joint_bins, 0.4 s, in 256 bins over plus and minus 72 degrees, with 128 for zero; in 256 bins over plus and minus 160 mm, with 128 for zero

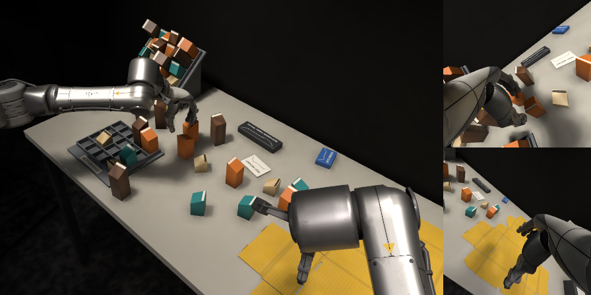R joints 41 96 -20 115 -96 73 -144, 524 -380 263, 0 0 -100, 100 0 0, 104, tips 9 -10 133, 25 112 135, 6 113 135, -11 113 131. L joints 66 44 -58 91 49 -72 54, 783 163 126, 0 0 -100, -99 10 0, 52, tips 13 -17 134, 26 -85 135, 7 -85 136, -11 -43 71. Torso joints 651. Base. Camera 97 -459 830, 63 43 -65, 60 -80 5

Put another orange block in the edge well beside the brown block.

128 128 128 128 128 128 128 255 128 128 128 128 128 128 128 128 128 128 128 128 128 124 126 124 125 129 129 127 128 128 128 128 128 128 128 128 128 128 128 128 128 128 128 128
